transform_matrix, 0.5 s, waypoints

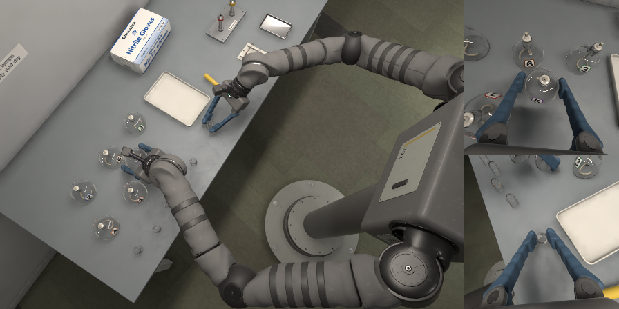R 626 40 26, 27 62 -73, 92 -39 0, 23. L 777 265 23, 66 -5 -75, -7 -100 0, 73. Camera 396 393 1036, 11 -28 -95, -87 -49 4
right matrix: 0.284 0.920 0.269 0.626 0.676 -0.391 0.625 0.040 0.680 0.005 -0.733 0.026; gripper: 0.023
left matrix: 0.744 -0.075 0.664 0.777 -0.053 -0.997 -0.053 0.265 0.666 0.004 -0.746 0.023; gripper: 0.073

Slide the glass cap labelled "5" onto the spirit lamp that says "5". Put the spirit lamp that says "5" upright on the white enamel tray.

right matrix: 0.283 0.922 0.265 0.632 0.676 -0.388 0.627 0.039 0.680 0.001 -0.733 0.094; gripper: 0.000
left matrix: 0.737 -0.165 0.656 0.776 -0.121 -0.986 -0.111 0.238 0.665 0.002 -0.747 0.098; gripper: 0.063
